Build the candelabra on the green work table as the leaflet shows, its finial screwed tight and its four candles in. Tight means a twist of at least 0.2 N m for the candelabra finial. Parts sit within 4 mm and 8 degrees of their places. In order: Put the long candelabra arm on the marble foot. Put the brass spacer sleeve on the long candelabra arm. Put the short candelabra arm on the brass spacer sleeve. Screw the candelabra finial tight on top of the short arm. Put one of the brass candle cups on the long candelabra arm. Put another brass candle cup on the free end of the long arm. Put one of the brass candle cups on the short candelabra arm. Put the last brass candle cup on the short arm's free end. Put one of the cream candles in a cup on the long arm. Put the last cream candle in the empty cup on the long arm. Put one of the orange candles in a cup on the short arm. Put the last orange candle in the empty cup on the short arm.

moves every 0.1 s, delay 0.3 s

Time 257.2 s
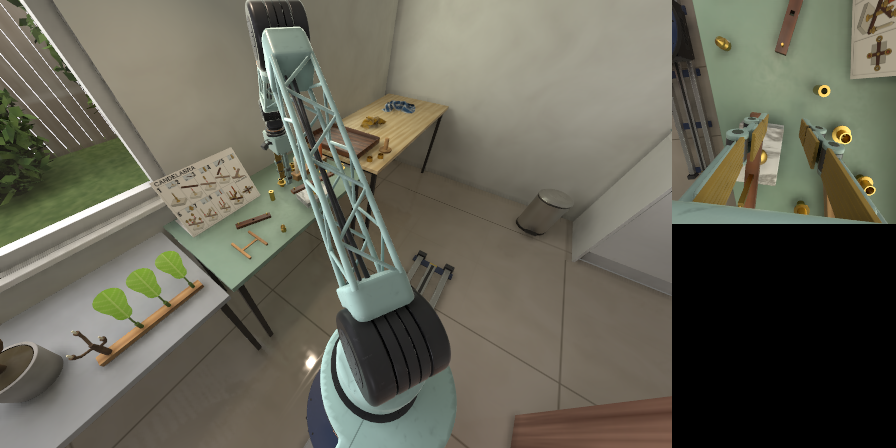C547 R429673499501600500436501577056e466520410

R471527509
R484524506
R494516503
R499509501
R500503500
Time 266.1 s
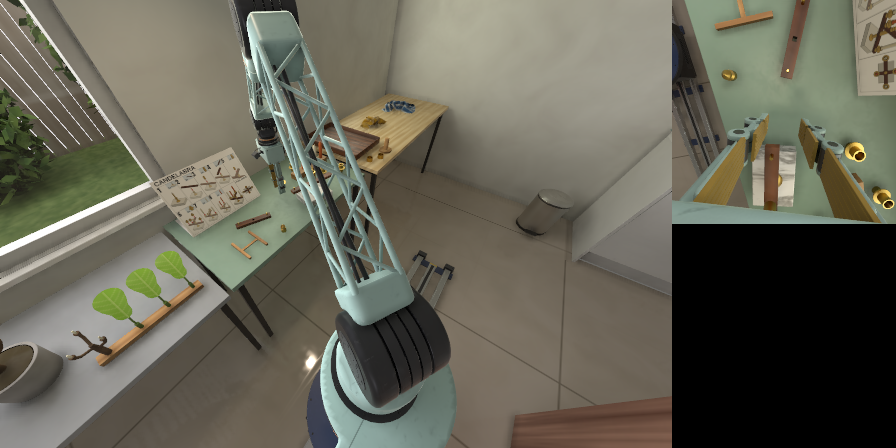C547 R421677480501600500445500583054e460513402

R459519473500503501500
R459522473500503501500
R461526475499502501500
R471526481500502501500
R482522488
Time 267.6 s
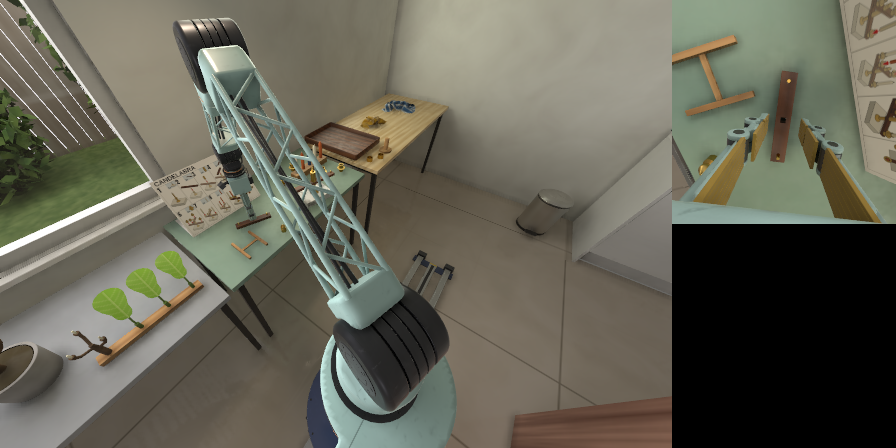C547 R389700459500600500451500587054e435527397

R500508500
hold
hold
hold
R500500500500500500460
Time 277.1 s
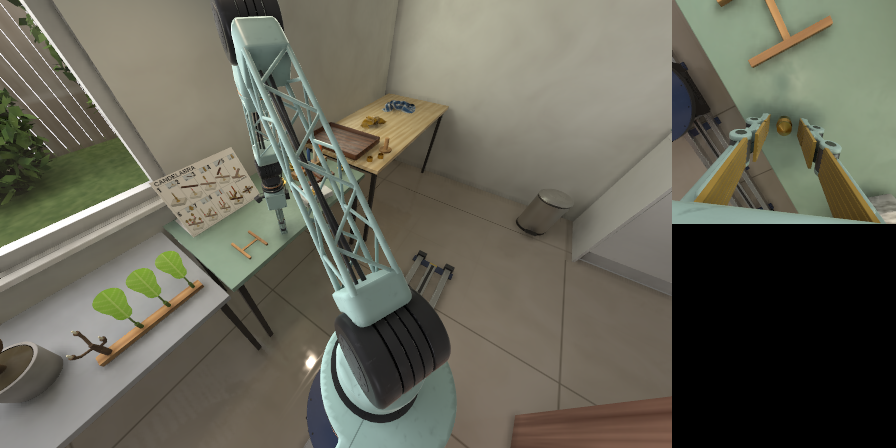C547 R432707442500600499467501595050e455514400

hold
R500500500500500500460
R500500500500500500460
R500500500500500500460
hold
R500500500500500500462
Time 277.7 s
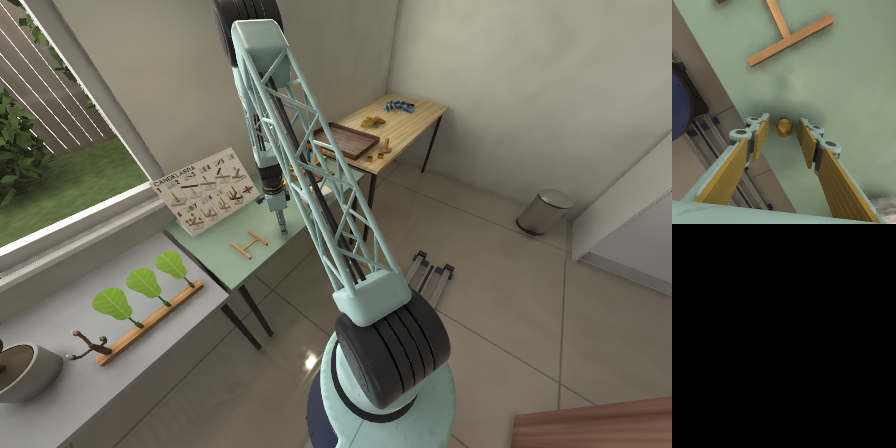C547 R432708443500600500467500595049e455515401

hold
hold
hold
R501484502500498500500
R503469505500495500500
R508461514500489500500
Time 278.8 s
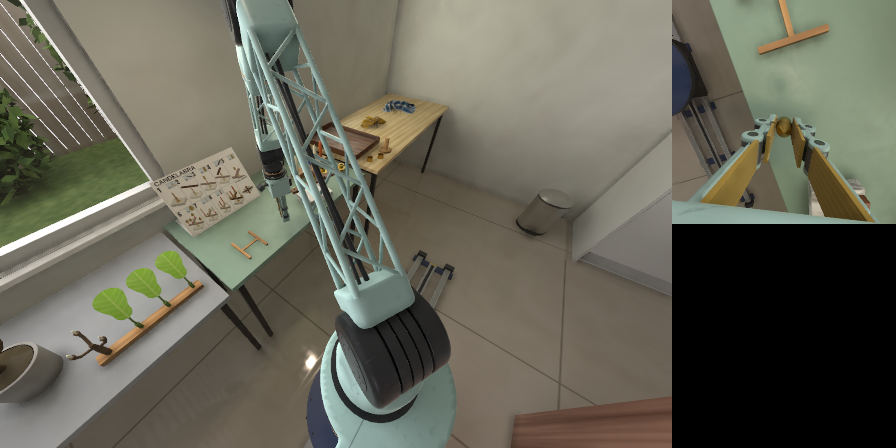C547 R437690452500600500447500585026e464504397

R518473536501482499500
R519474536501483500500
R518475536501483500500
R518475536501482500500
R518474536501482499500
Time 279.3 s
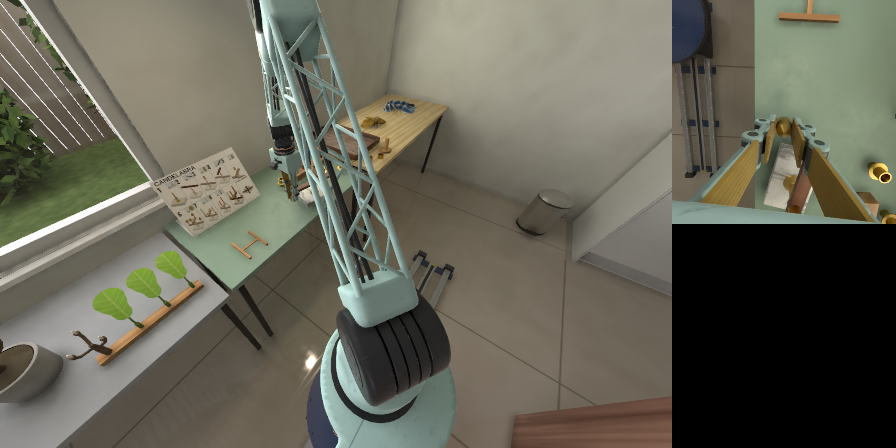C547 R446676469500600499423500564026e473501399

R519475535501483499500
R519475536501483500500
R519476537501483500500
R519477537501482500500
R519481537502483500500
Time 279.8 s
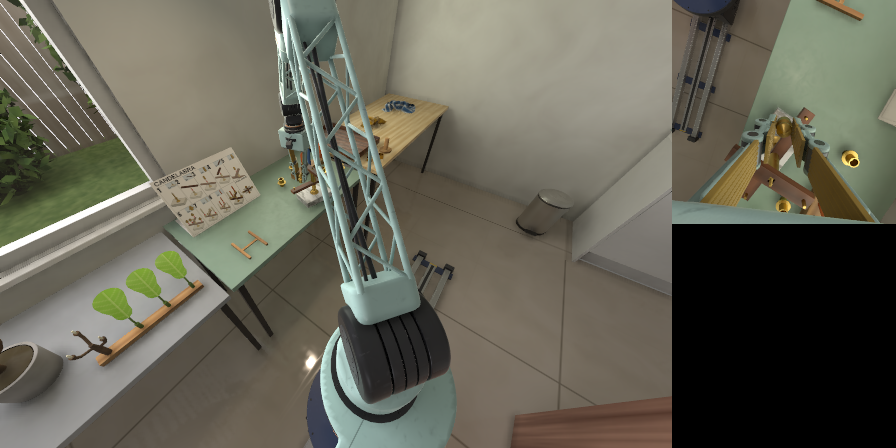C547 R456662489500600499406500535026e482501403

R517490533502487500500
R514499527502492500500
R508504516501496499500
R502504505
R499504500
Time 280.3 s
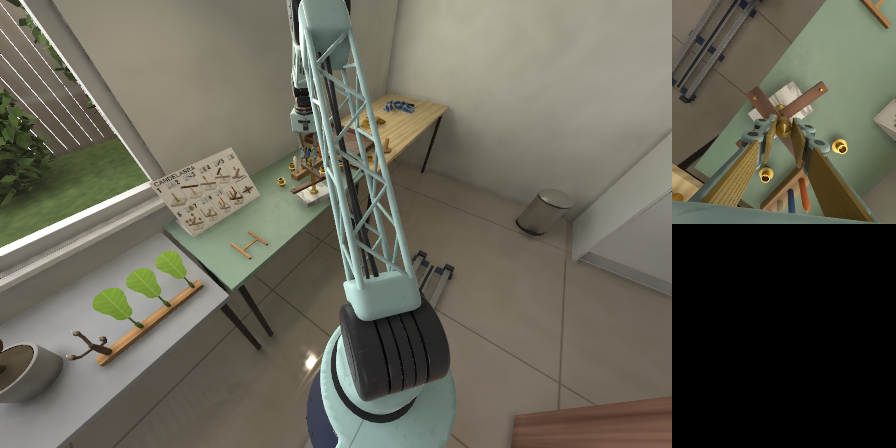C547 R467652509500600499400500505026e491509410

R500503499
hold
hold
hold
R499505500
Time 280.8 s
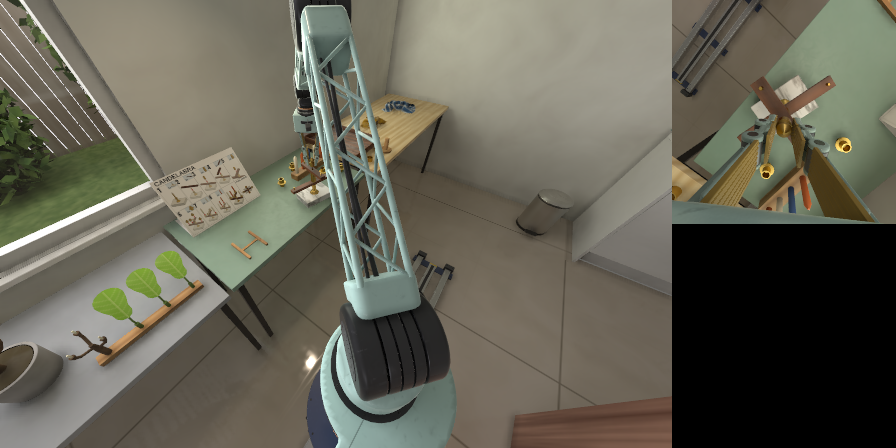C547 R467654511500600500400500504026e490510411

R499510500
R500512500
R500510500
R500506500
hold
hold
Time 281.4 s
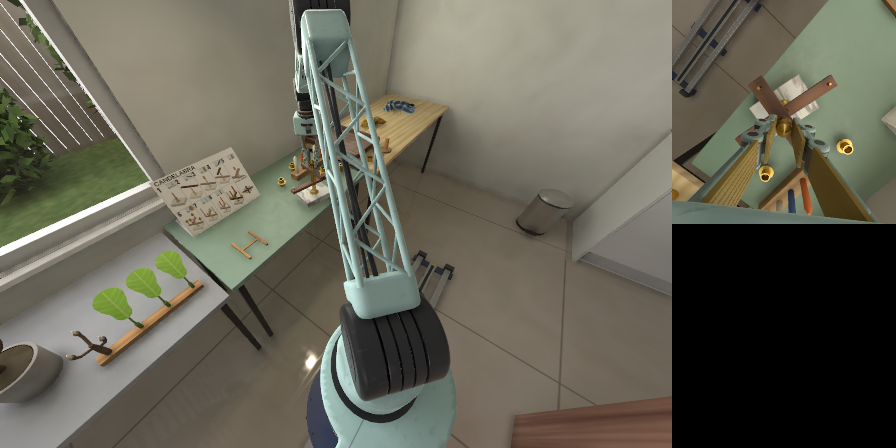C547 R467658511500600499400500504026e490513413

R500501500501517500500
R500501500501534500500
R500501500500539500500
R500501500499539501500
R500501500500539501500
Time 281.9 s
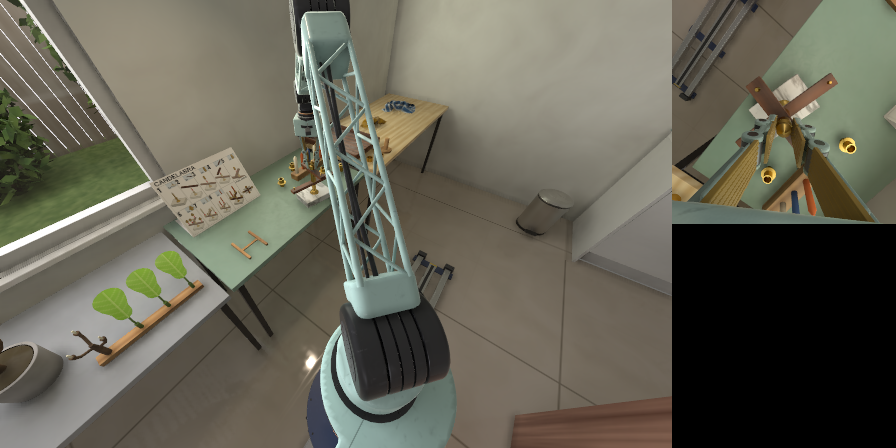C547 R467659511500600500402500522026e490512413

R500501500500539500500
R500501500500539500500
R500501500500539500500
R500501500500539500500
R500501500500539500500
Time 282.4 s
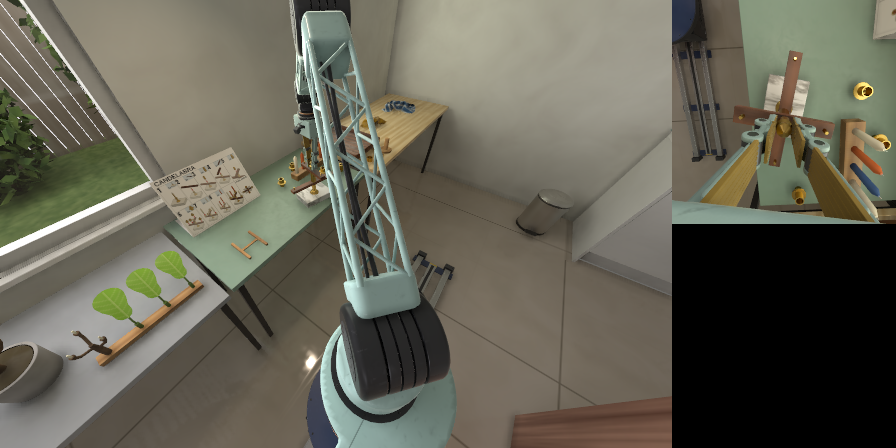C547 R467659511500600500438500578026e490512413

R500501500500539500500
R500501500500539500500
R500501501500539500500
R500501501500539500500
R500501501500540500500
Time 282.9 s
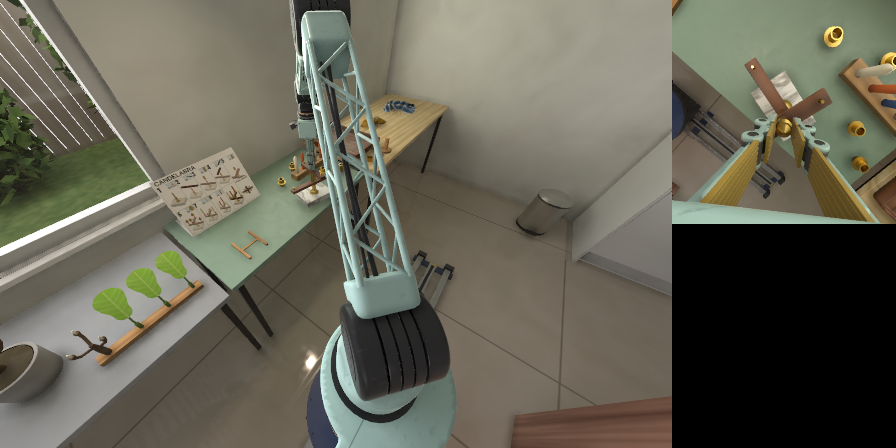C547 R467659511500600500509500600026e490512413

R500501500500540500500
R500501501500539500500
R500501501500539500500
R500501501500539500500
R500501501501539500500
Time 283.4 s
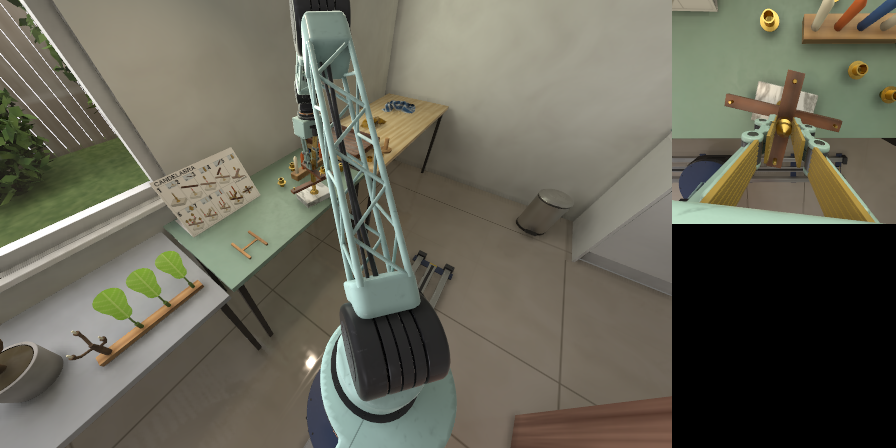C547 R467659511500600500576500566026e490512413

R500501501501539500500
R500501501500539500500
R500501501500539500500
R500501501500539500500
R500501501501539500500
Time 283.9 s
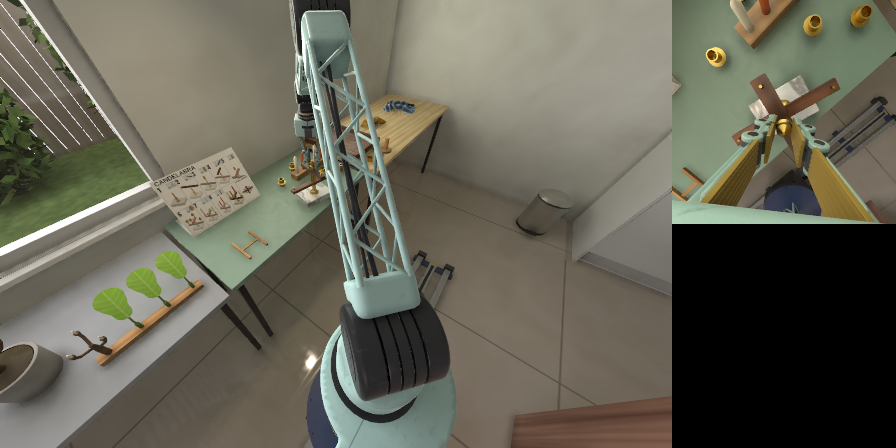C547 R467659511500600500599500488026e490512413

R500501501500539500500
R500501501500539500500
R500501501500539500500
R500501500501539500500
R500501500500539500500
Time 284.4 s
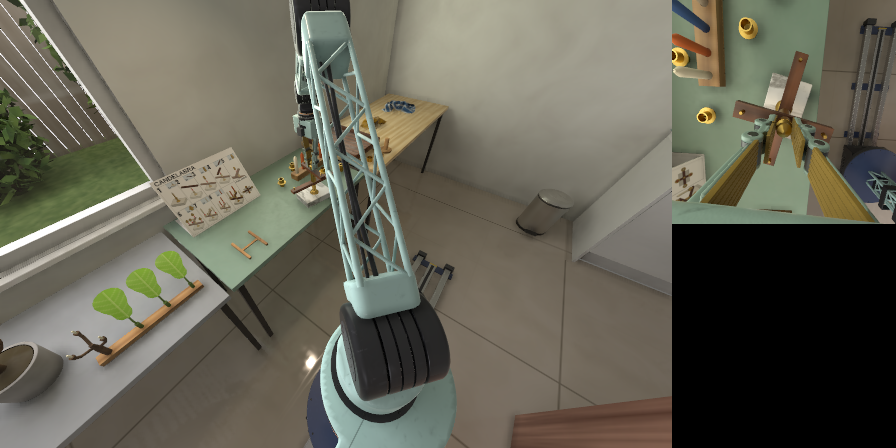C547 R467659511500600500564500423026e490513413

R500501501500539500500
R500501501500539500500
R500501500500539500500
R500501500500539500500
R500501500500539500500
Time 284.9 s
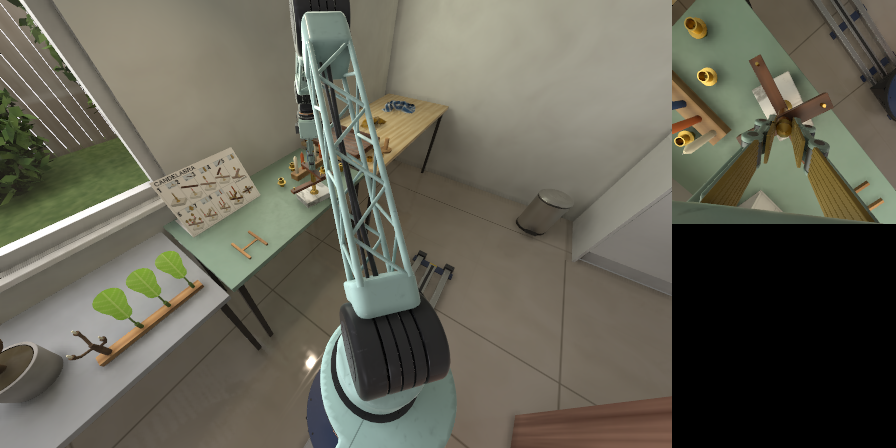C547 R467659511500600500494500400026e490513413

R500501500500540500500
R500501500500539500500
R500501500500534500500
R500501500500519500500
hold
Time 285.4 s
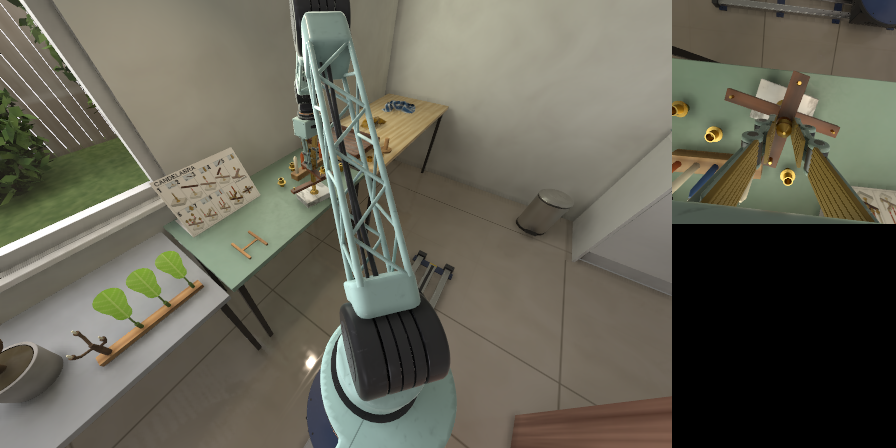C547 R467659511500600500432500427026e490513413

hold
R500501500500500500515
R500501500500500500512
hold
hold
R500500500500499500500
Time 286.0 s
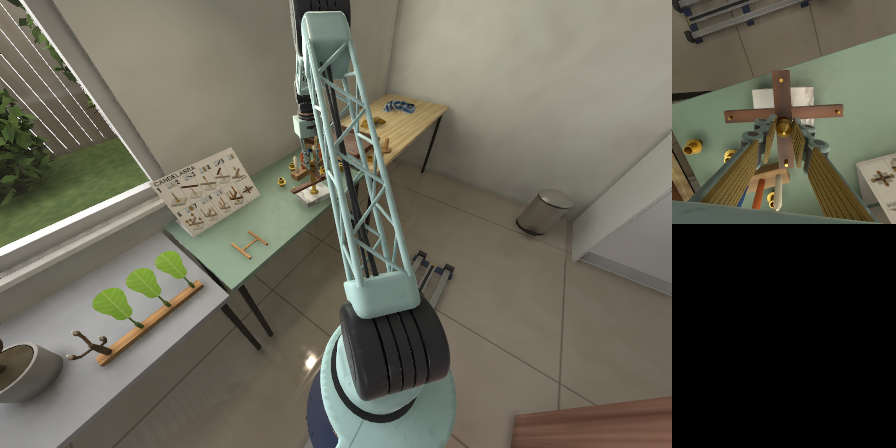C547 R467659511500600500412500452026e490513413

R500500500500487500500
R500500501500471500500
R500500500500463500500
R500499500500461500500
R500499500500460500500
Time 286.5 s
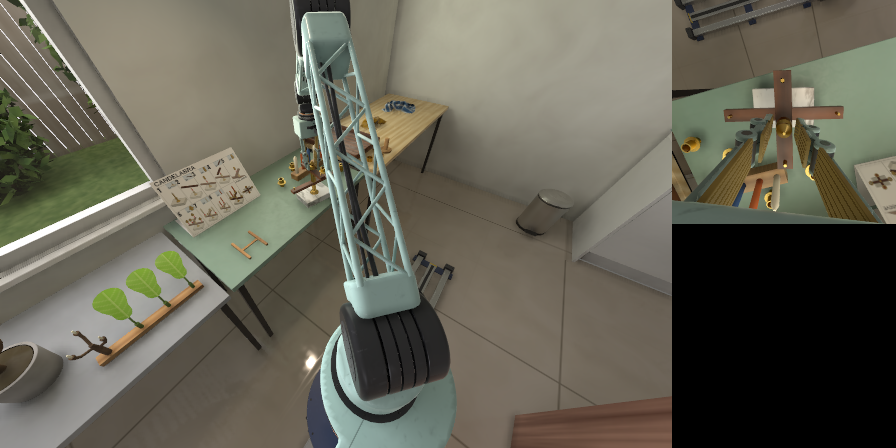C547 R467660511500600500416500445038e490513413

R500500500500461500500
R500501500500461500500
R500500500500461500500
R500500500500461500500
R500500500500461500500
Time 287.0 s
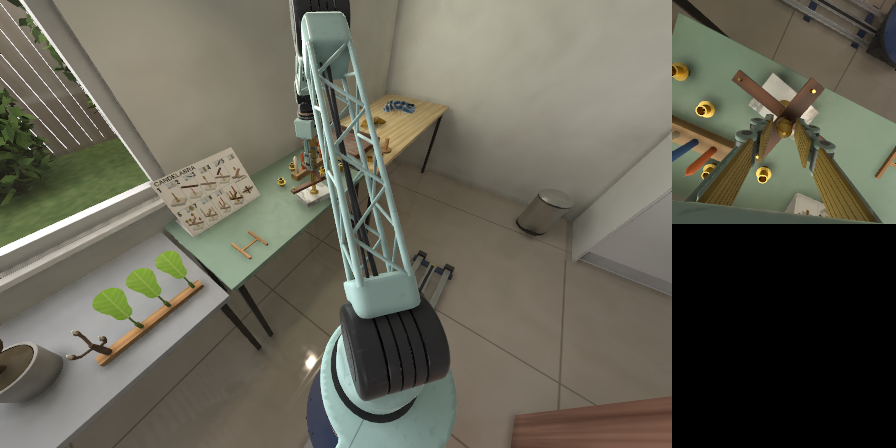C547 R467659511500600500483500401038e490513413

R500500500500461500500
R500500500500461500500
R500500500500461500500
R500500500500461500500
R500500500500462500500
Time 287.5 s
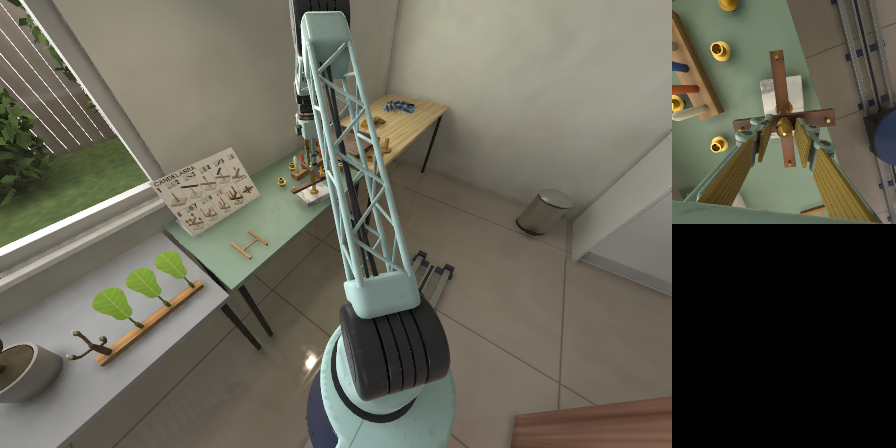C547 R467659511500600500555500417038e490513413

R500500500500461500500
R500500500500461500500
R500500500500461500500
R500499500500461500500
R500500500500461500500
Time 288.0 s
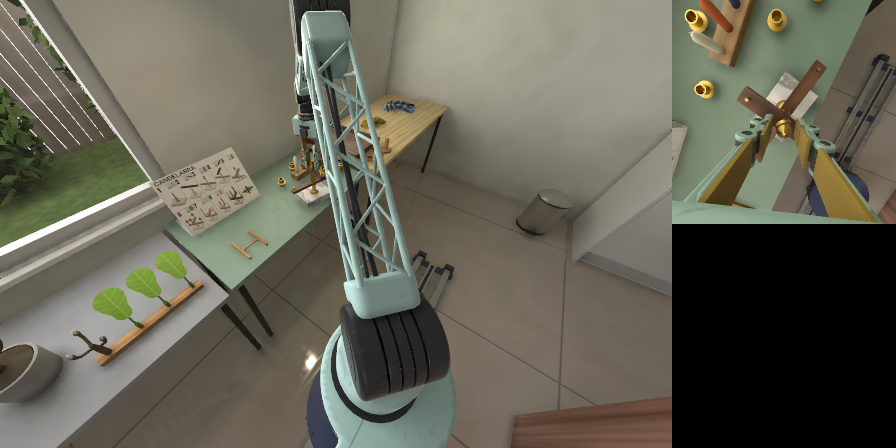C547 R467659511500600500597500478038e490512413

R500500500500461500500
R500500500500461500500
R500500500500461500500
R500500500500461500500
R500500500500461500500
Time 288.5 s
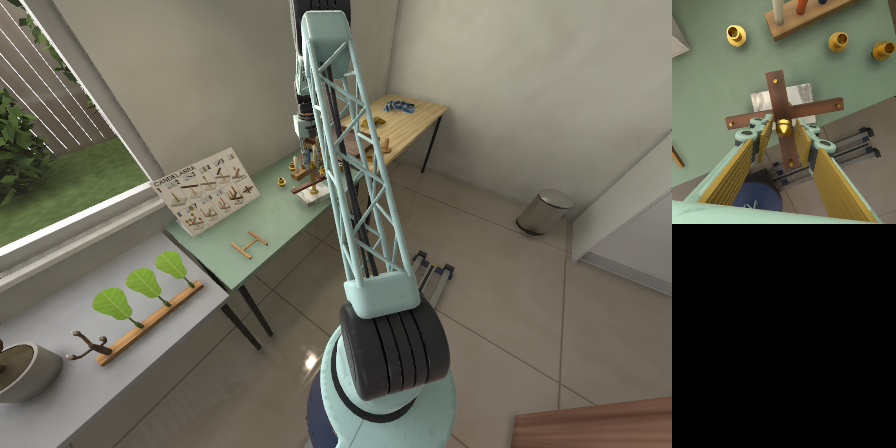C547 R467659511500600500586500551038e490512413

R500500500500461499500
R500500500500461499500
R499500500500461500500
R500500500500461500500
R500500500500461500500
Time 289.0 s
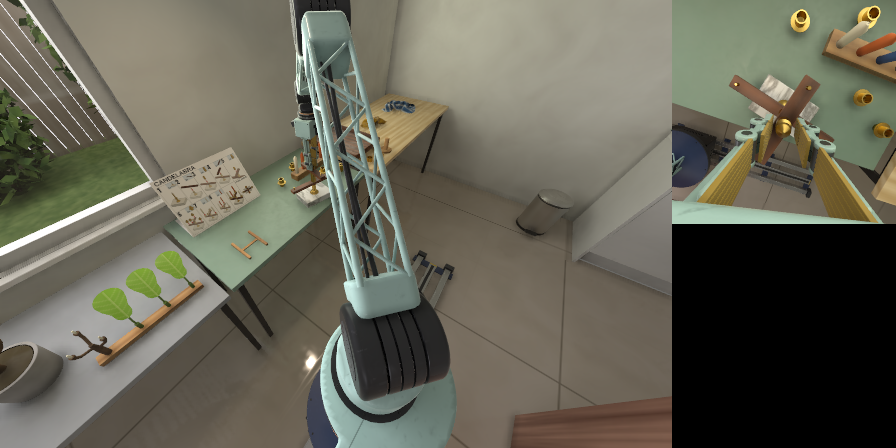C547 R467659511500600500535500594038e490512413

R500500500500461500500
R500500500500461500500
R500499500500461500500
R500500500500461500500
R500500500500461500500
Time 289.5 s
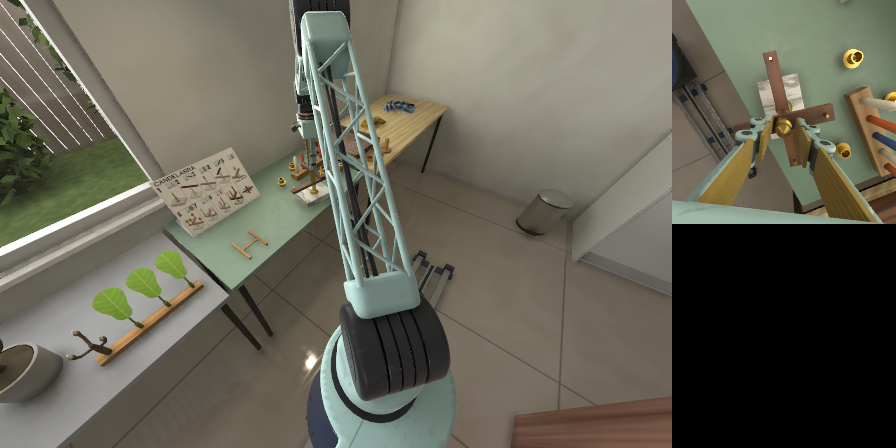C547 R467659511500600500454500589038e490512413

R500500500500461500500
R500500500500461500500
R500500500500463500500
R500500500500476500500
hold
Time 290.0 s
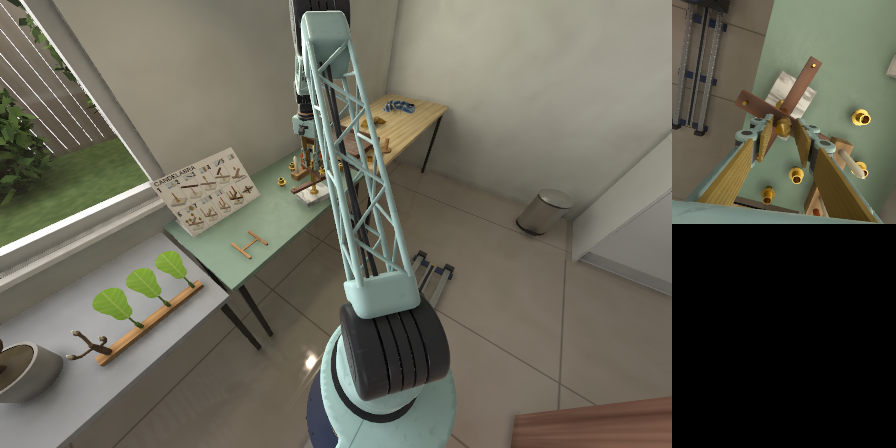C547 R467659511500600500405500532038e490512413

hold
hold
R500500500500500500462
hold
hold
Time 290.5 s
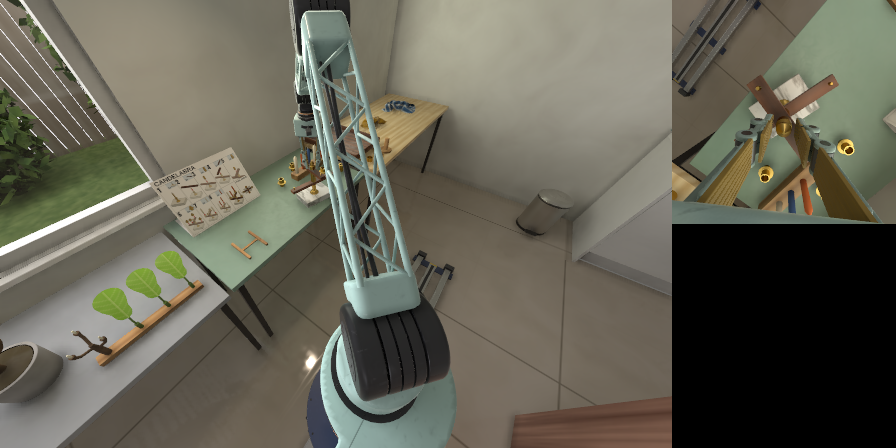C547 R467659511500600500400500504038e490512413

hold
hold
hold
R500500500500508500500
R500500500500524500500
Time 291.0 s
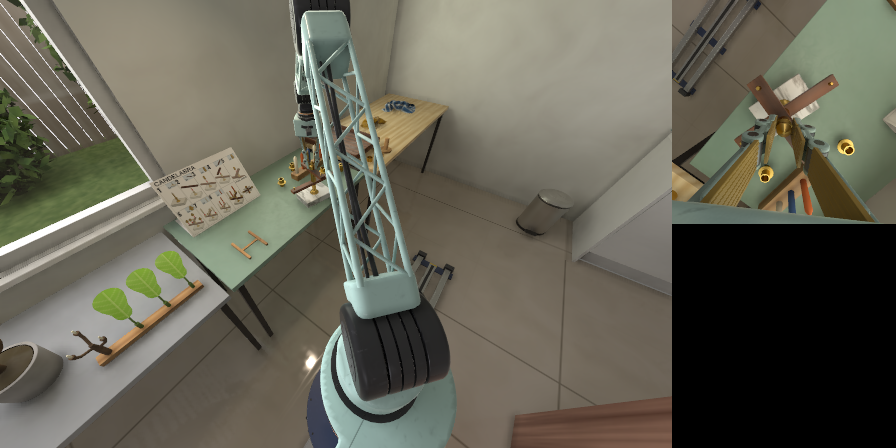C547 R467659511500600500400500504026e490512413

R500500500500535500500
R500500500500539500500
R500500500500539500500
R500500500500539500500
R500500500500539500500
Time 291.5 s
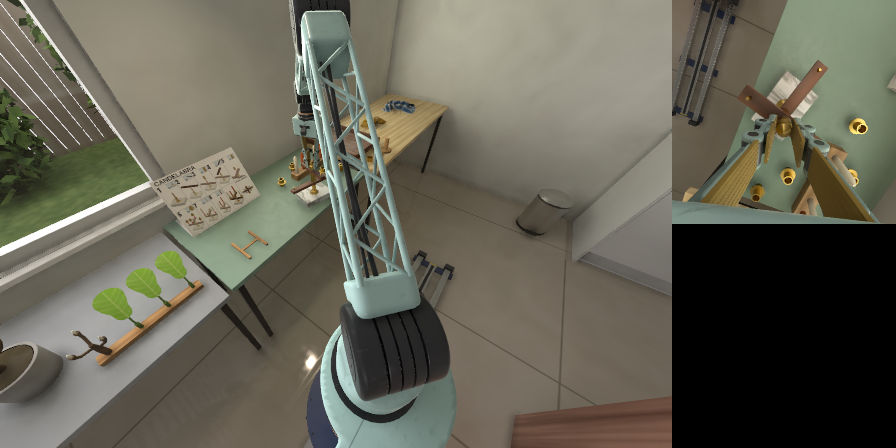C547 R467659511500600500409500542026e490512413

R499500500500539500500
R499500500500539500500
R499500500500539500500
R500500500500539500500
R500500500500539500500
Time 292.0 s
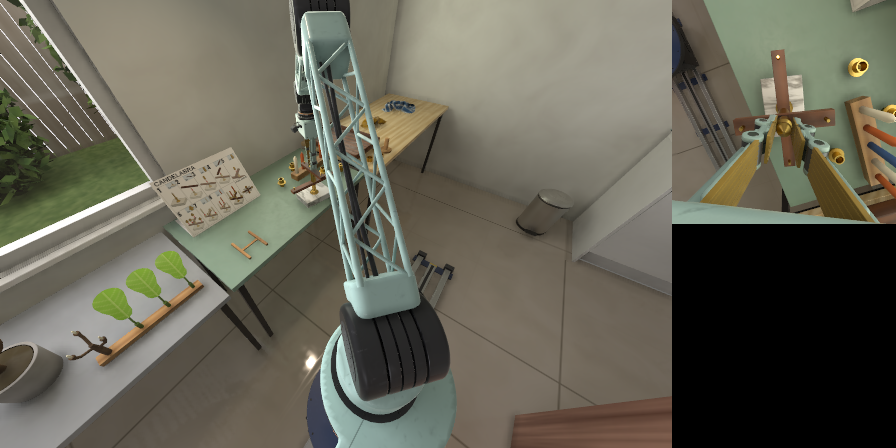C547 R467659511500600500470500595026e490513413

R499500501500539500500
R499500501500539500500
R499500501501539500500
R499500501501539501500
R499500501501539500500
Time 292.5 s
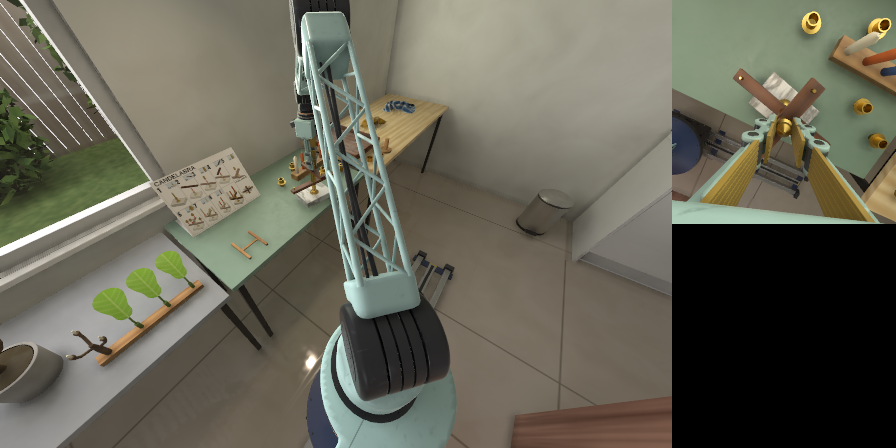C547 R467659511501600499544500590026e490513413

R499500501500539500500
R499500501500539500500
R500500501501539500500
R500500501501539500500
R500500501500539500500
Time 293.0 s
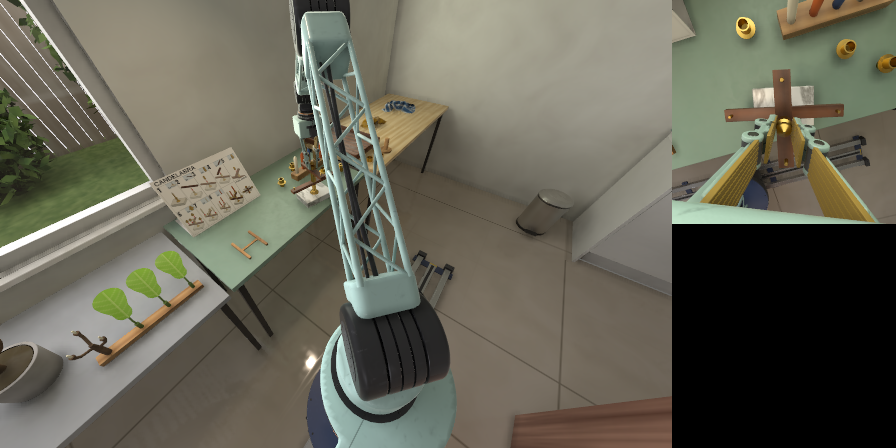C547 R467659510500600499594500535026e490513413

R500500501500539500500
R500500501501539500500
R500500501501540500500
R500500501500539500500
R500500501500539501500
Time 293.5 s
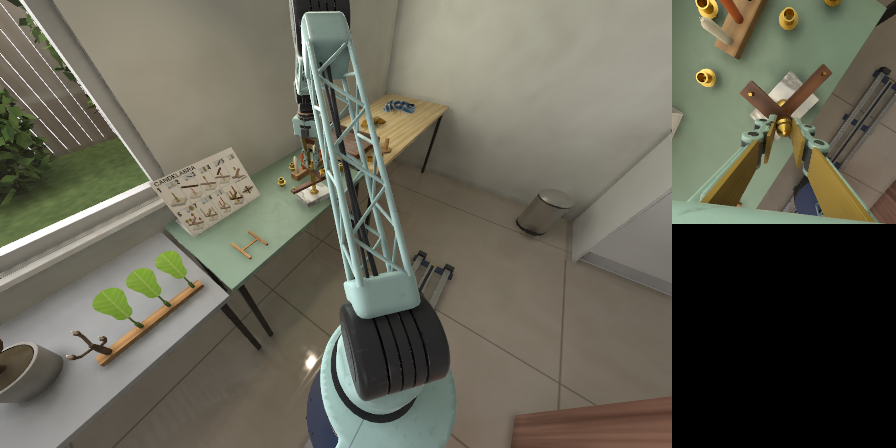C547 R467659511500600500592500461026e490512413

R500500501500539500500
R500500501500539500500
R500500501501539500500
R500500501501539500500
R500500501500539500500
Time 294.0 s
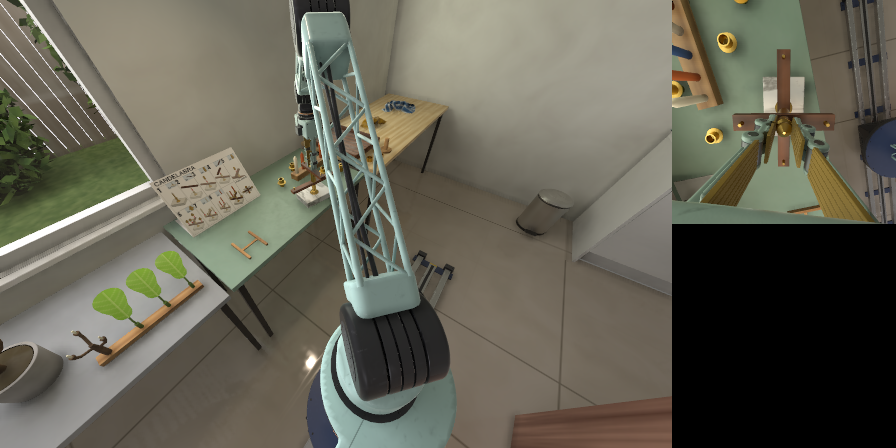C547 R467659511500600499540499408026e490513413

R500500501500539500500
R500500500501539500500
R500500500501539500500
R500500500500539500500
R500500500500539500500
